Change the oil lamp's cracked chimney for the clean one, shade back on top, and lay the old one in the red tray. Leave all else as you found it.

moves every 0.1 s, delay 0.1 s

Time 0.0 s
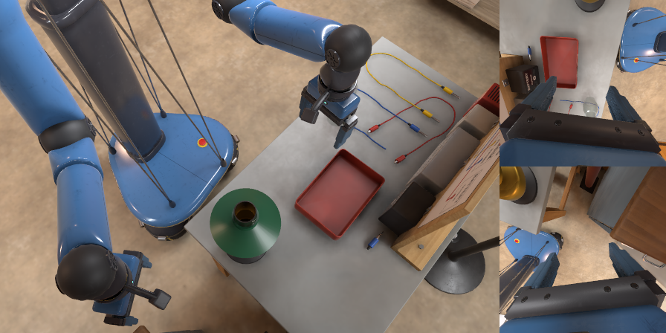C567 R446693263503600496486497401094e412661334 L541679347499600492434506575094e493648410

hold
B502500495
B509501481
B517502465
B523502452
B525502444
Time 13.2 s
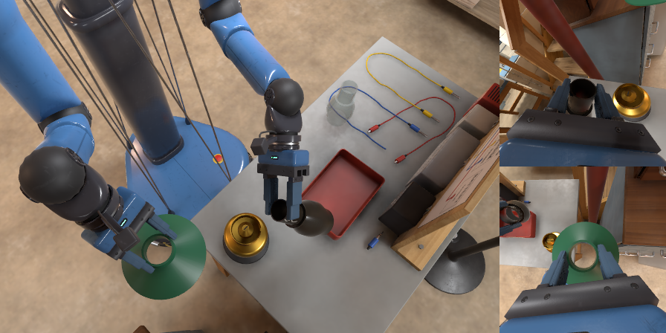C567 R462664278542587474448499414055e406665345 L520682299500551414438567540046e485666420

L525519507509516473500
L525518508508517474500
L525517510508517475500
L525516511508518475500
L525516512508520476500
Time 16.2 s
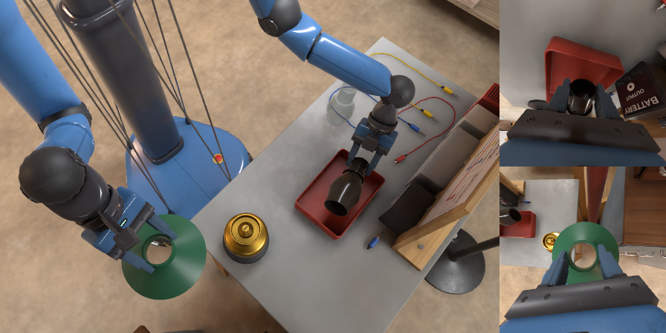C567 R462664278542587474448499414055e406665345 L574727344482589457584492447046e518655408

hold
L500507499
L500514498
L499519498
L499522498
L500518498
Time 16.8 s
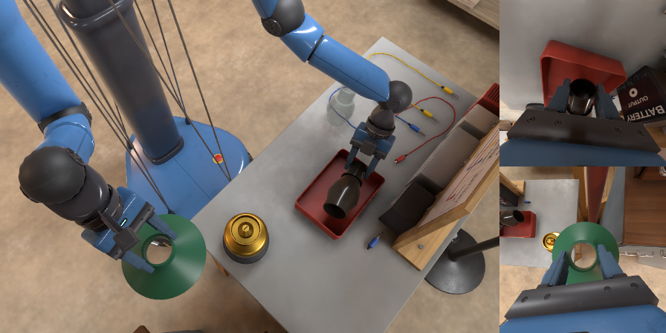C567 R462664278542587474448499414055e406665345 L574734344481589457584492447046e521653405

L500513500
L500509500
L499507501
L499504501
L500501500
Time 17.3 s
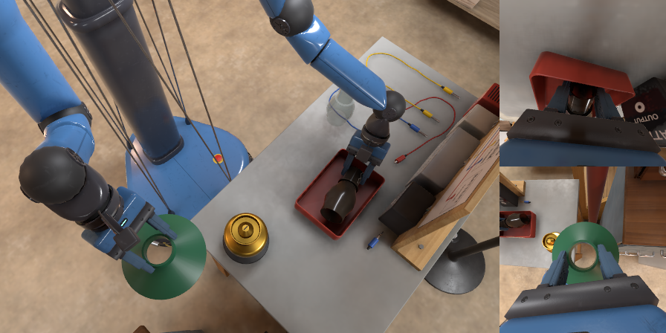C567 R462664278542587474448499414055e406665345 L574741343482589457584492447046e524651404

hold
hold
L499500501500501500515
hold
hold
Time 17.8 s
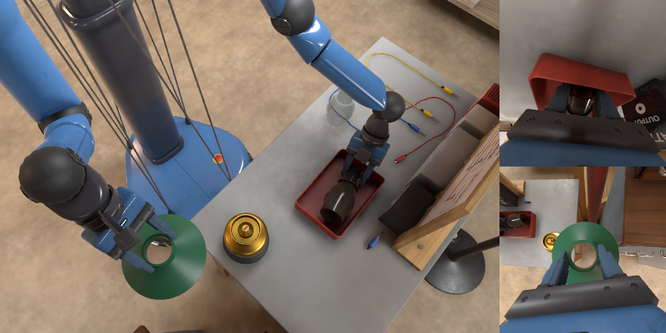C567 R462664278542587474448499414055e406665345 L574741343482589457584492446046e524650403

L500500500
hold
hold
hold
hold
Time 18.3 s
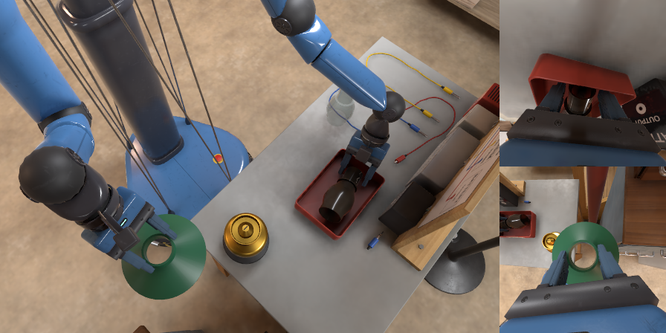C567 R462664278542587474448499414055e406665345 L574741343481589457584492446061e524650403

hold
L500489501
L501477502
L501464503
L500455505500500499503
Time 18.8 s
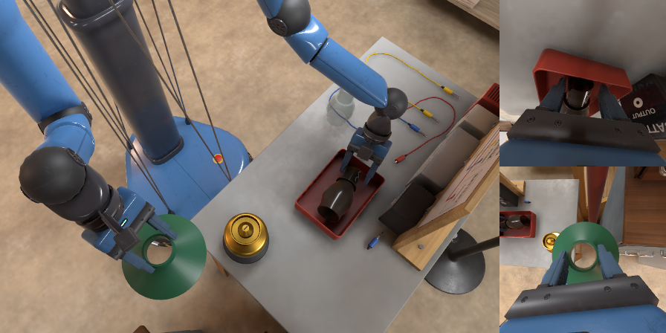C567 R462664278542587474448499414055e407665345 L574734344482589458584492446061e519654407

L497456513503504496500
L494463520506508492504
L493473524508510490500
L492481525509511490500
L492484526509511490500
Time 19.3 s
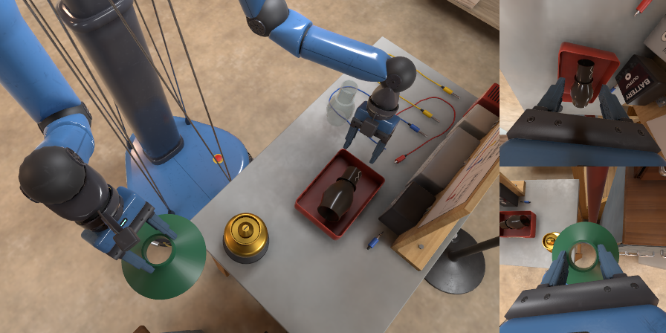C567 R462664278542587474448499414055e407665345 L572715353489594468575487436065e508660413

L492485526509511490504
L492486526509511489500
L492486525509511489500
L492485525509511489500
L493485525509511490505
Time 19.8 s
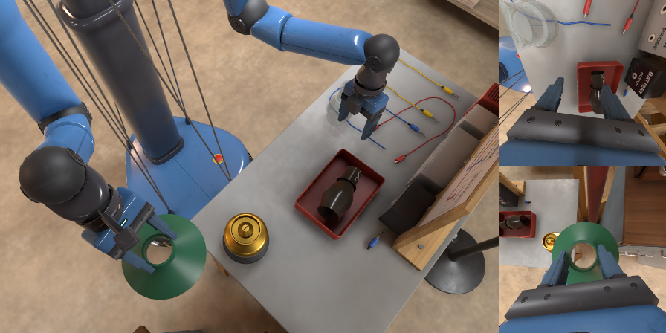C567 R462664278542587474448499414055e407665345 L568706367505599485557485419069e497664418

L493485525509511490500
L493485525509510489500
L493485525508510489500
L493484525508511489504
L493484524509511489500
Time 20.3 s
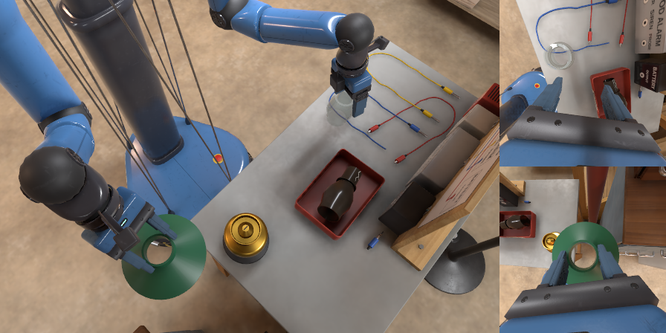C567 R462664278542587474448499414055e407665345 L564698381524597498537489408078e485666425

L493485524509510489500
L496490525509510489500
L498497523508510490500
L502507515505507494500
L506514507502502498503
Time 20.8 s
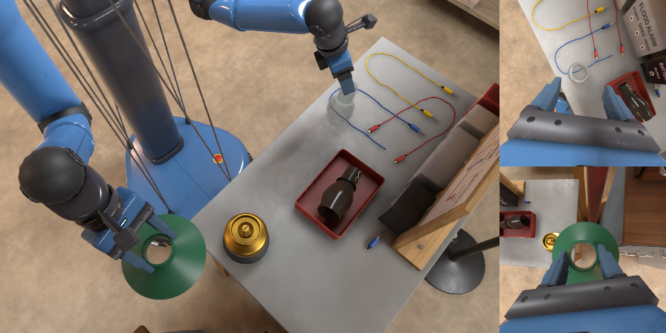C567 R462664278542587474448499414055e407665345 L561693394543590506516499401078e474666433

L505511503501500499500
hold
hold
hold
hold
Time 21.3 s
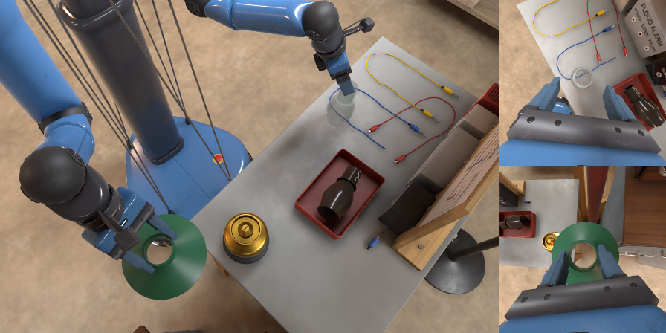C567 R462664278542587474448499414055e407665345 L563697395544590507516500401081e473666434

hold
hold
hold
L504508500500500500494
L509517500
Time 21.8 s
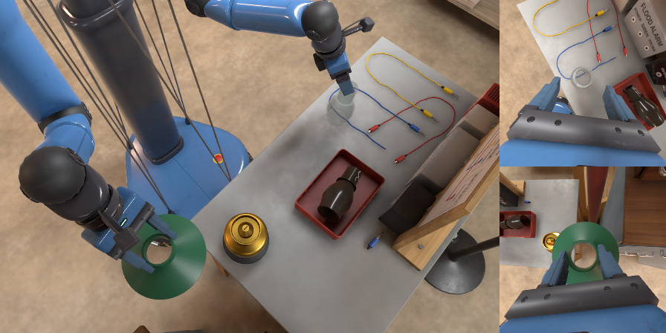C567 R462664278542587474448499414055e406665345 L563698395544590507516500401081e473666433

L512522500
L512524500500500500494
L511522500
L509517500500500500494
L504509501
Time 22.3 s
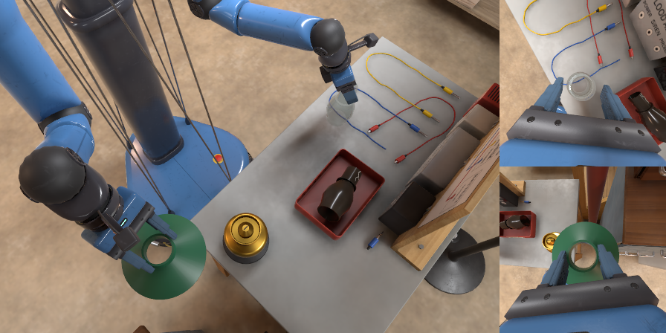C567 R462664278542587474448499414055e406665345 L570710395543590507516500401065e476666431

L501502501500500500497
hold
L499500500500500500494
hold
L500500500500500500494
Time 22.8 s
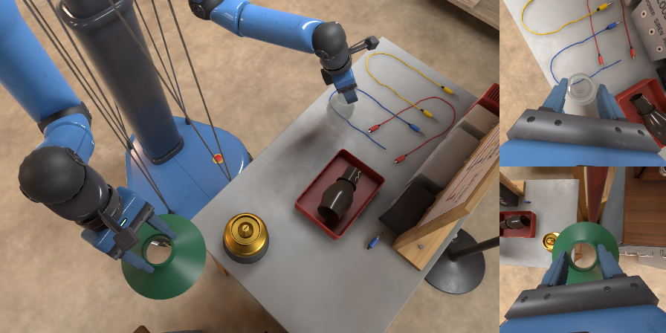C567 R462664278542587474448499414055e406665345 L570711395543590507516500401056e476666431

hold
L500499500500500500494
hold
L500499500500500499494
hold
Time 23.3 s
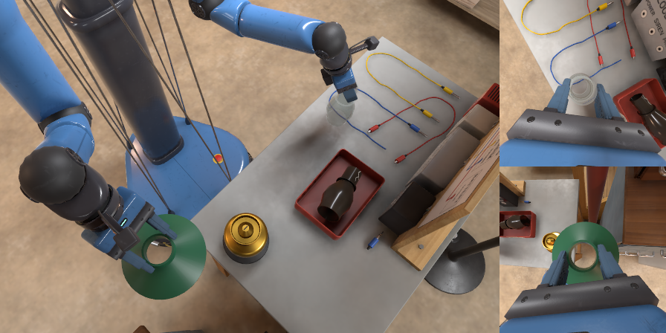C567 R462664278542587474448499414055e407665345 L570711395544590507516500401046e476666431

hold
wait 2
L500488500
L500475500
L499461499500501500500
L496452496500502500500
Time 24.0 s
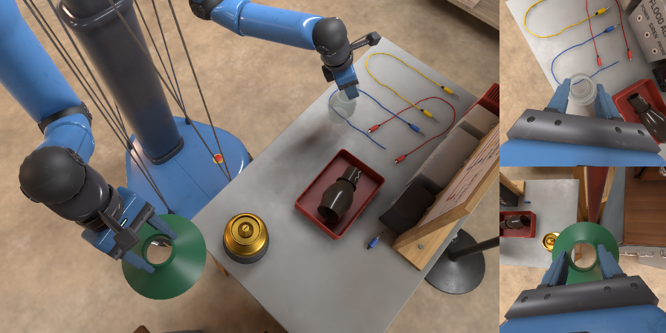C567 R462664278542587474448499414055e407665345 L570703395544590507515500401046e477666431

L490452486500505500500
L484458476500509500500
L477469466500512500500
L472480459500515500500
L469488456500517500500
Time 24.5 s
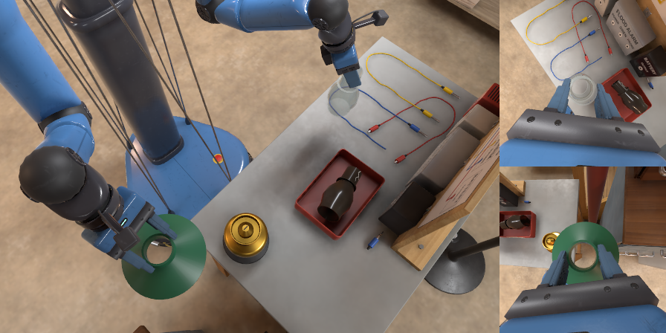C567 R462664278542587474448499414055e406665345 L561682383545589500500500400046e481666428

L467492455499517501500
L467493455499517501500
L467493455500517500500
L467493454500517500500
L467493454499518501500
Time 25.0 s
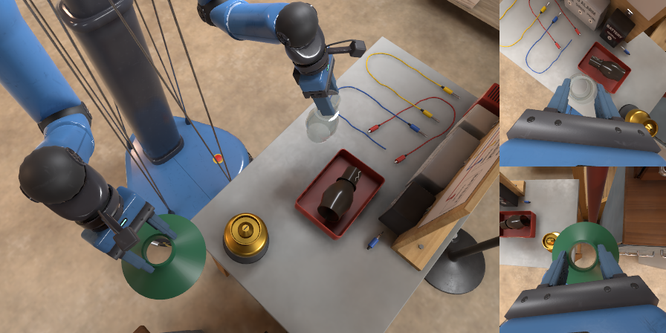C567 R462664278542587474448499414055e407665345 L543677359543589487469501405046e483666424

L467493454499518501500
L466493455500517500500
L466493455500517500500
L466493455499517501500
L466492455499517501500
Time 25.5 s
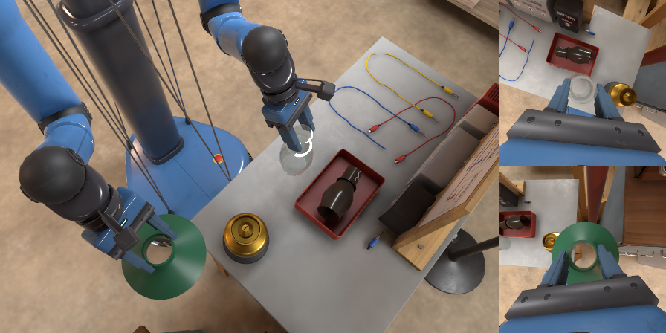C567 R462664278542587474448499414055e407665345 L525674334536590474440501420046e485664412

L466492455500518500500
L466493455500518500500
L466493456499517500500
L466493457499516500500
L469496461500515500500
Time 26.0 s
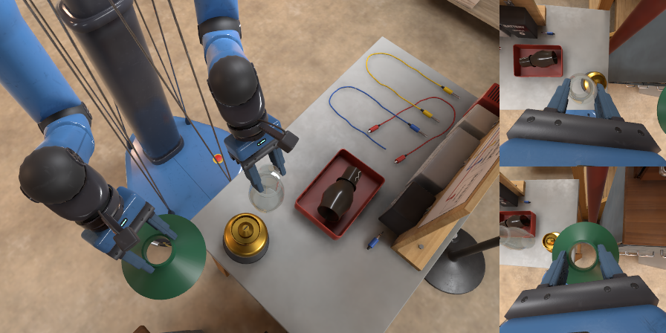C567 R462664278542587474448499414055e406665345 L507670309526590464418501443046e483660396

L479505473500511501500
L490513487499506501500
L496510496
L499503500
hold
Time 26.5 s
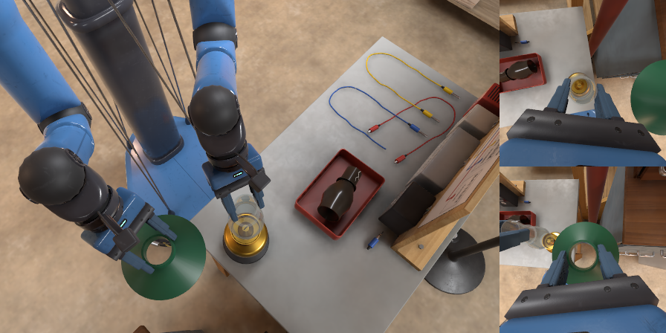C567 R462664278542587474448499414055e406665345 L499673299520590460411500455046e482659393

hold
L499507499
L499513499
L499515500
L500514500
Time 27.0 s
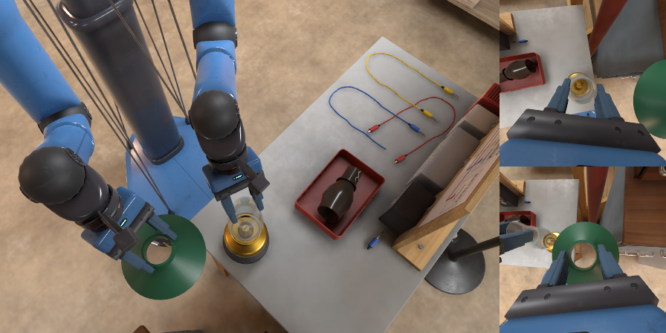C567 R462664278542587474448499414055e406665345 L499677299520590460411500455046e482659394

L500513500
L500510500
L500506500
hold
hold
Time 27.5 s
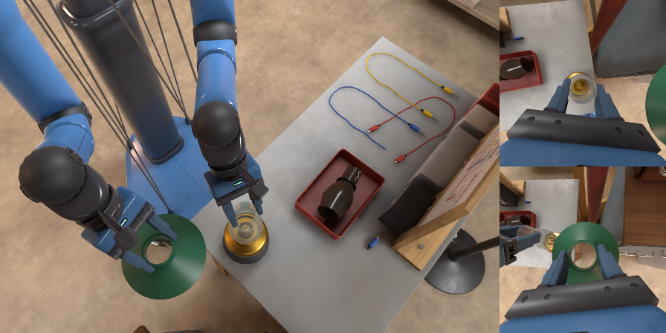C567 R462664278542587474448499414055e406665345 L499683299520590460411500455046e482660396

L500500500500500500522
hold
hold
hold
hold
hold
